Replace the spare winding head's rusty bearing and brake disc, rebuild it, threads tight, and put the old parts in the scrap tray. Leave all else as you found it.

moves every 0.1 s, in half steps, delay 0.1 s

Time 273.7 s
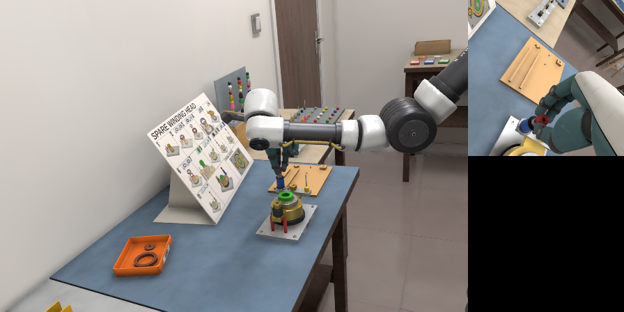C522 R513611493500600500546500589007t516537624i524559625m506557625r490543556l478541551e578575448

R502494498502502500500t501506498i499497499m500498499
Rt499500500i500501500m500501500
R502496498500500500500t500498500i500502500m500503500
R502496498500492500500t500496500i500504500m500504500
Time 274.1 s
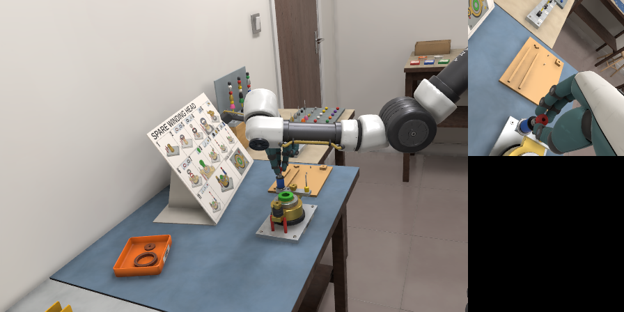C522 R513611493500600500547500588009t515535624i524560625m506559625r490543556l478541551e578575448

R502496498500456500500t500496500i500504500m500504500
R503496497500416500500
R506496499500396500500i500501500
R506496499500392502500m500501500r500499502l500500501
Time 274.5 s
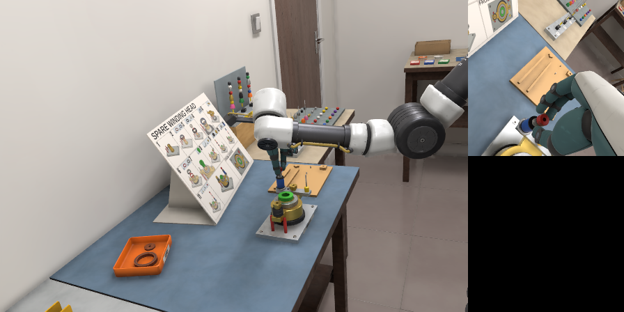C522 R513610493500600500509500600017t515531624i524564625m506563625r490543556l478541551e589583449

R504496499500390502500t500498500m500501500r500498504
R502496500500390500500m500501500r500499503l501498505
R502496500500392500500i500501500m500501500r500499506l500499503
R502498500500390500500l501498505
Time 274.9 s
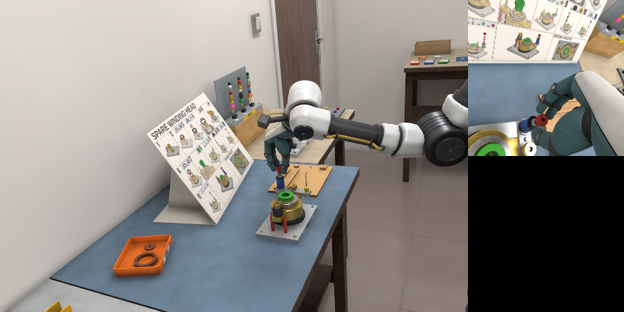C522 R513610493500600500436500577020t515530624i524564625m506564625r490541559l478540554e605589461

R502498500500390500500l501499504
R502496500498390500500r500500502l501499503
R502496500498394500500r500500502l500500502
R500496500498394500500t500499501
